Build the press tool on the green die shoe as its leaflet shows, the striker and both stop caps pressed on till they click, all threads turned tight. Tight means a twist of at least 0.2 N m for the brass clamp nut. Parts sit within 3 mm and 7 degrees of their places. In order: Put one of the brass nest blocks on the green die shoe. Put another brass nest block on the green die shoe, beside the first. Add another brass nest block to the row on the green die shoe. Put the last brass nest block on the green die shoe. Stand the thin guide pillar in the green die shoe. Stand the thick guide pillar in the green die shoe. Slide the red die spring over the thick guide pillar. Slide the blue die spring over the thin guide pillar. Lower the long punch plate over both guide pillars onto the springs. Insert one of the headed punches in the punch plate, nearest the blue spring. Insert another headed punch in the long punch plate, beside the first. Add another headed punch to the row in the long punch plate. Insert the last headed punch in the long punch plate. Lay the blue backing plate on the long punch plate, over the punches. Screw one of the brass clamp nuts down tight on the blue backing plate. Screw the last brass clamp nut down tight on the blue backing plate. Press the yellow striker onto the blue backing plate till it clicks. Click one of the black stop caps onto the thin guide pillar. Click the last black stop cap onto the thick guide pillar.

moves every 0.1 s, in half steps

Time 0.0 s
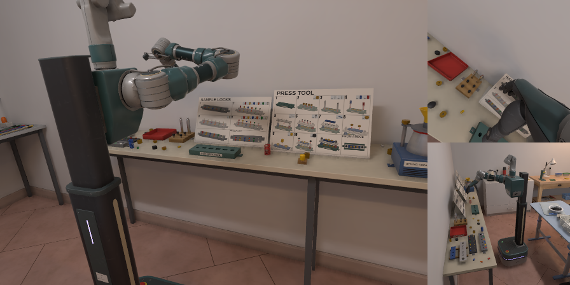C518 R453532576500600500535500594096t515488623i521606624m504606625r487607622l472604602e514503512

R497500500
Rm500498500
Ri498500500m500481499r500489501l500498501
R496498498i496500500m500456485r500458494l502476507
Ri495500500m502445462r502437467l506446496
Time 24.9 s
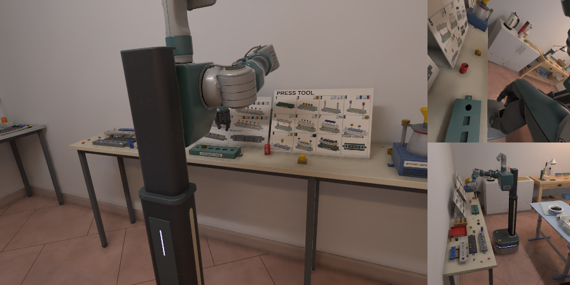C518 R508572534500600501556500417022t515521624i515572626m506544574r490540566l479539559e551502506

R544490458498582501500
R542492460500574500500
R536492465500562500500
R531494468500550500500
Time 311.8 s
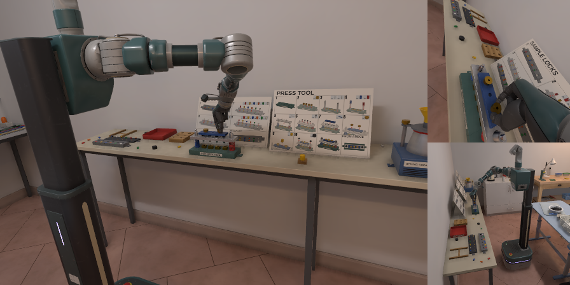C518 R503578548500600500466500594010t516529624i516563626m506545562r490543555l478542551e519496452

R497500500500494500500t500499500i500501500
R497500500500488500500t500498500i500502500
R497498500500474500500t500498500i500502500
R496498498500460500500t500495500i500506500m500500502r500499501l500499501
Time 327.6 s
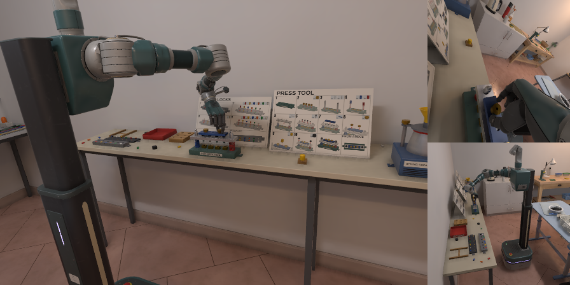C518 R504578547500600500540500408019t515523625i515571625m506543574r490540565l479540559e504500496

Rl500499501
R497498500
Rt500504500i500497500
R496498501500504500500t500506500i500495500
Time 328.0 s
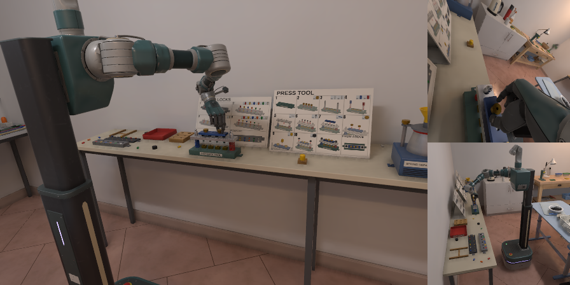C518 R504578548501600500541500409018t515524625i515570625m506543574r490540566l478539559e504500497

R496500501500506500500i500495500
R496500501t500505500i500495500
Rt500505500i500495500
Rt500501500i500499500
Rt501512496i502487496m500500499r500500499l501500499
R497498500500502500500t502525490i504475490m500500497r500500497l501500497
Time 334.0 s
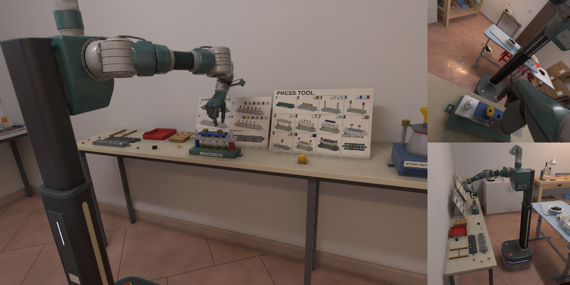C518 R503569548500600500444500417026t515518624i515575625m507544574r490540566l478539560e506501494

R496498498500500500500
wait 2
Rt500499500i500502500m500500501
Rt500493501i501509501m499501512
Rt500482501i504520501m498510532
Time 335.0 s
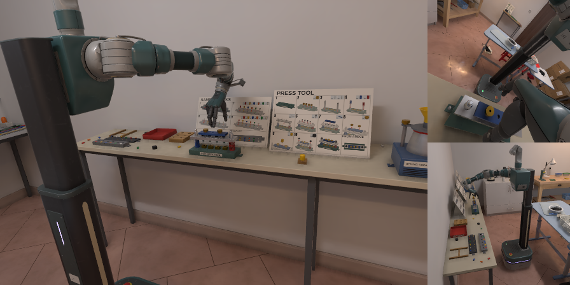C518 R503569548500600500444500417096t515489623i523604625m506598625r490540566l478539560e506501494

Rm500511500
Rt500499500
hold
Ri500504499
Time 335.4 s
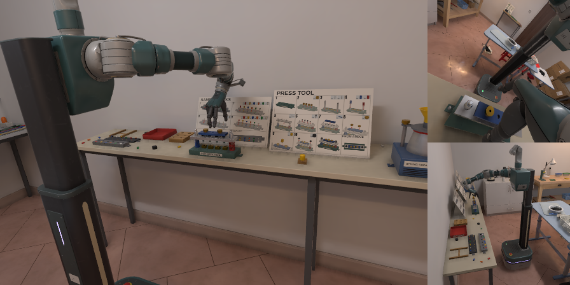C518 R503569548500600500444500417096t515488623i524602626m506606626r490540566l478539560e506501494

hold
hold
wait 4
R499498498500498500500t500502501i500497501
R509498493500488500500t500512502i500491501m500494500
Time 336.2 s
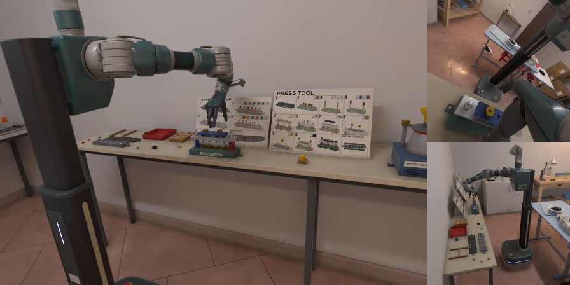C518 R503569548500600500444500417096t515488623i524605624m506606626r490540566l478539560e506501494

R526498485500472500500t500517502i500486501m500489500
R555496470500450500500i500488500m500489500e505474496
R581496457500432500500t500510500i500489500m500489500e510456490
R599496448500418500500t500509500i500489500m500489500e516452475
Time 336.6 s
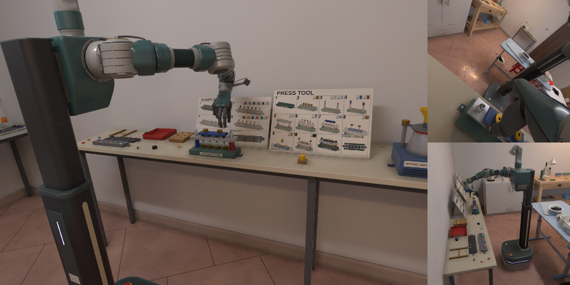C518 R514569543500600500472500404072t515505625i523589626m506594626r490540566l478539560e507496492

R602498446499410498500t500511500i500489500m500488500
R601500444499408498500t500511500i500490500m500488500
R598504447499406498500i500495500m500489500
R597504449500406500500t500502500i500496500m500494500
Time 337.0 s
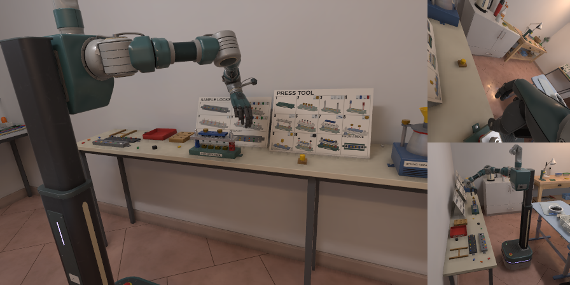C518 R535569532500600500534500406046t515517625i523577626m506579626r490540566l478539560e513490481

R596506451499406498500t500499499m500499499
R595508449499406498500t500504499i500496499m500498499r500500499l501500499
R593510450500406500500t500501500i500499500m500499500r501500500l501500500
R595514449500406500500t500503500i500498500m500497500e516516381
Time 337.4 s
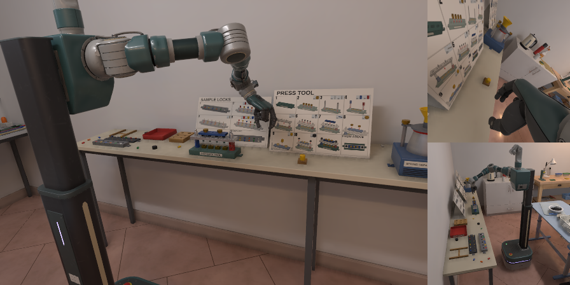C518 R555571522499600499584500446040t515519624i523574625m506575625r490540565l479539559e518488462

R596520448502406499500t500499500i500502500m500500501r500500501e510528383
R602528446502406499500
R602534446503408500500m500501500
R595546449502416499500
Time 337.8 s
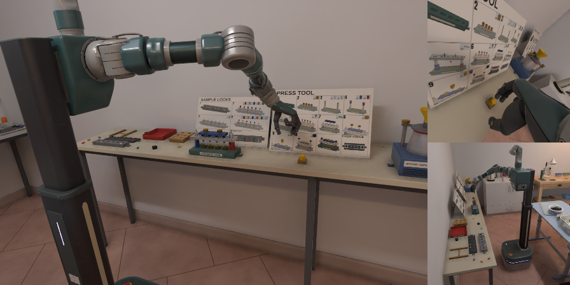C518 R575577512499600499600502508042t515519624i523575625m506575626r490540566l479539560e519492441

R581554457502432499500
R558558470503456498500
R535554483503478498500
R512544493503492498500
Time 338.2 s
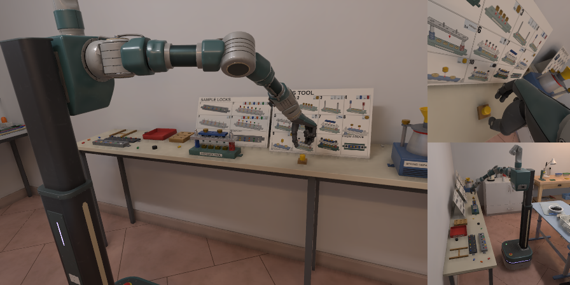C518 R588589506499600499591501542042t515519624i523576625m506575625r490540566l479539560e519497442

R500530497
R496516498
hold
hold
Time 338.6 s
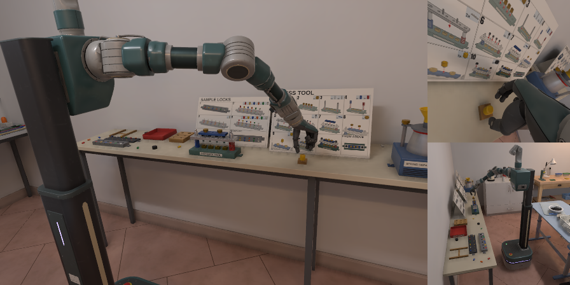C518 R589593505500600500591500542042t515519624i523576625m506575625r490540566l479539560e519499444

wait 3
R494496499
hold
R494496499
hold
hold
R493506501t500505500i500496500m500495500
R493516501
R491528502i500496500m500495500
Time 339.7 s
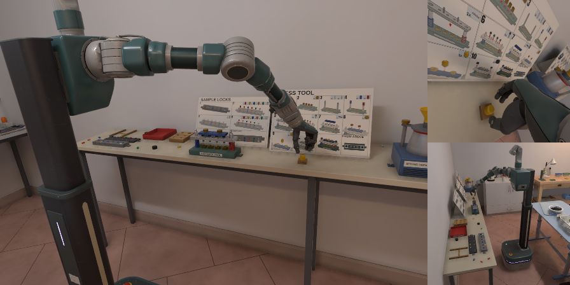C518 R589595506500600500591500542036t515522624i523573625m506572625r490540566l479539560e519499445

R494530502t500504500i500496500m500495500
R493528501i500496500m500495500
R494518499t500504500i500496500m500495500e497522510
R494508499t500504500i500496500m500495500e497518502
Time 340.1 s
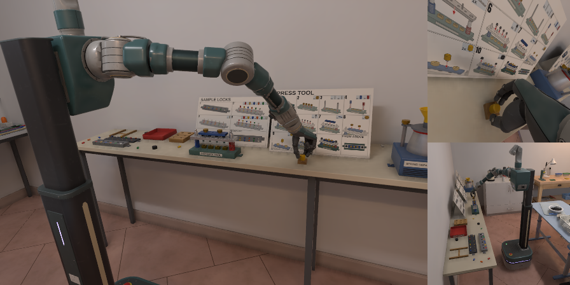C518 R588601506500600500591500542026t515526624i523568625m506566625r490540566l479539560e518503448

Rt500504500i500496500m500495500
Rt500504500i500496500m500495500
Rt499504500i500496500m500495500
Rt499499500i500496500m500499500
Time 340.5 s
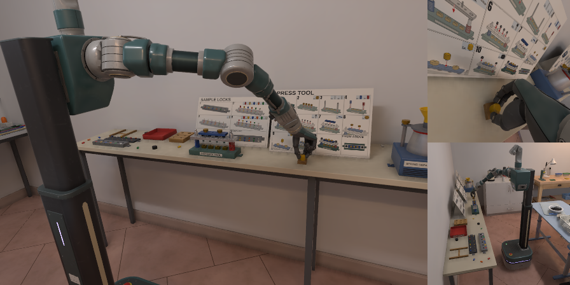C518 R588601506500600500591500542018t515529625i523563625m506561626r490540566l479539560e518504448

Ri500496500m500500499
Ri500496500
Ri500495500
Rt501506499i500499500m500498500
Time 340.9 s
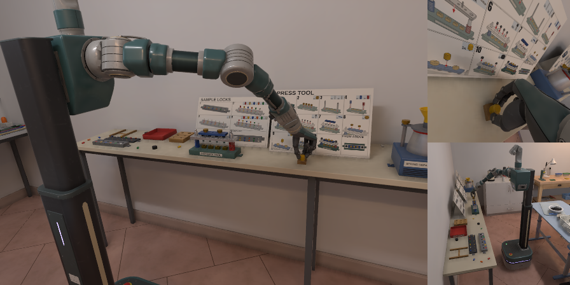C518 R588601506500600500591500542018t515527625i524560625m506561625r490540566l479539560e518504448

Rt501512498i499498499m500495499r500500497l500501498
Rt501511498m500496499l501500497
Ri499497498m500496498r500500497
Rt501510497i499495498m500495498r500500497l501500497
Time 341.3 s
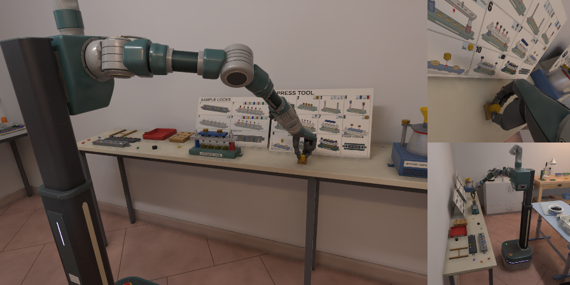C518 R588601506500600500591500542016t515530625i523560626m506561625r490540564l479539557e518504448

Rt501511497i499494498m500494498r500500497
R496490498r500500497l500500498
R493474498m500494497r500500497l500500498
R488450501500498500500l500500498
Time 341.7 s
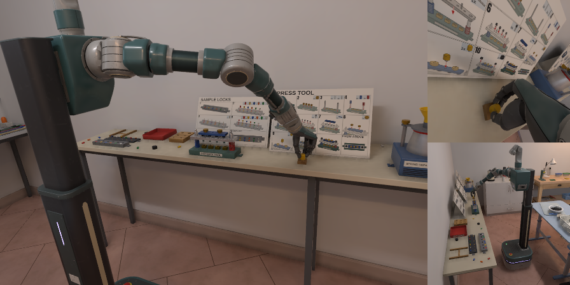C518 R588599506500600500591500542015t515530624i523560625m506561625r490540560l479539554e518503446

R479428506500494500500r500501497l500501498
R459416516500488500500t501512496l500501498
R433414532500484500500t501514496i499493498m499493498
R410420544500480500500t501515495m499492497r499501499l500501499
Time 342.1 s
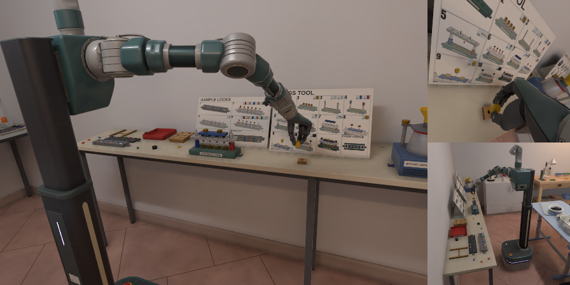C518 R581584509500600500588500548015t515531624i523560625m506561625r490541557l479540552e518496436

R397430553500476500500t501516495i499492497
R388444555501474502500r500501499l500501499
R385454557501474502500r500502499
R385460557500474503500
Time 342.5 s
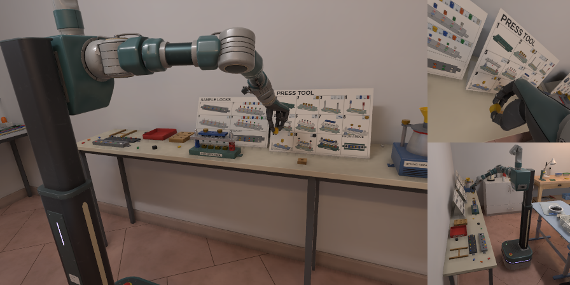C518 R560572520501600500578499562014t515531624i524560625m506560625r490542556l478541551e517494430

R383466558498472501500
R381470559500472500500e506492521
R380476561500474500500e508492529
R380478561501474502500e510492538
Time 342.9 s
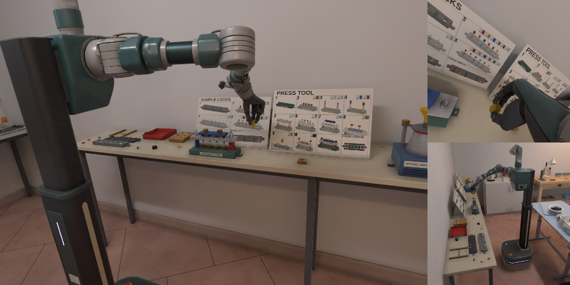C518 R537566532501600500565499576014t515531624i524560625m506560625r490543556l478541551e518492433

R379484559500474503500e506496546
R380488558498476501500e506492556
R380494558500478500500e504494570
R386502556500480500500
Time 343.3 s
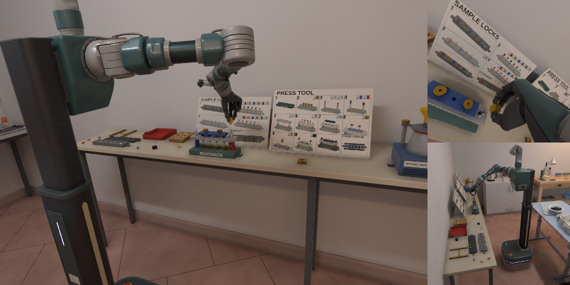C518 R513564544501600500551500586014t515531624i524560625m506560625r490543556l478541551e519491445

R397510550501482502500
R417522540501486502500
R441532528
R464536515
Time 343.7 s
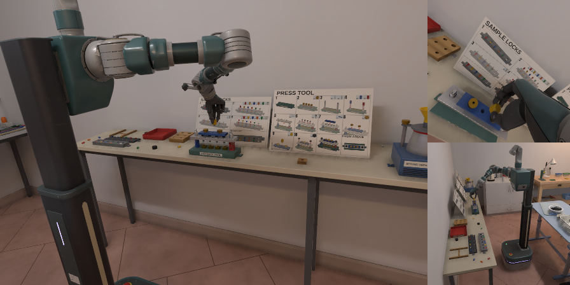C518 R496568552500600500543500590014t515531624i524560625m506560625r490543556l478541551e519493458

R484532505
R494520499
R498510497
hold
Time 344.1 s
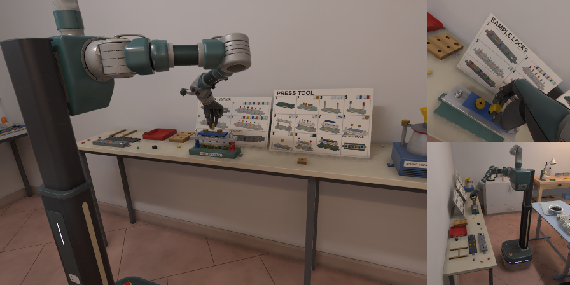C518 R495573553500600500543500590014t515531624i524560625m506560625r490543556l478541551e518495460

hold
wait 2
R499498498
R502498499
hold
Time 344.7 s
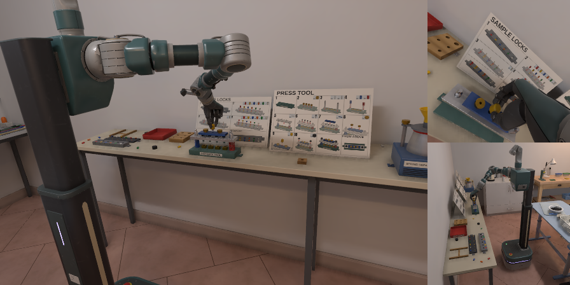C518 R495573553500600500543500590014t515531624i524560625m506560625r490543556l478541551e518495460

hold
hold
Rt500515496m500491496
R495500496
R495502494
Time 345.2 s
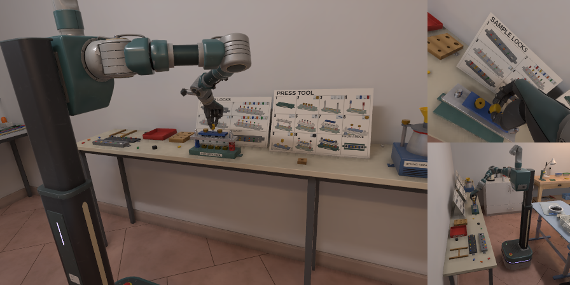C518 R495573553500600500543500590014t514530624i524559625m506560625r490543556l478541551e518495460

R495506494
R498506497
R497506500
R497506500
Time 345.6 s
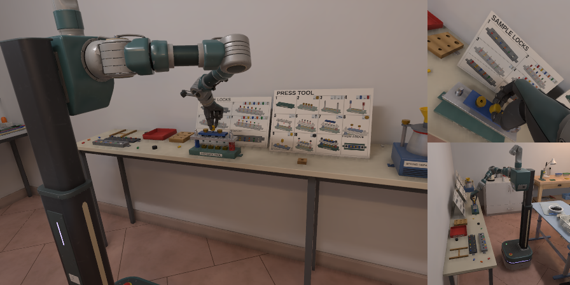C518 R495574552500600500543500590014t514530624i524559625m506560625r490543556l478541551e518496460

R497506500
R497506500
R497506500
R496506498
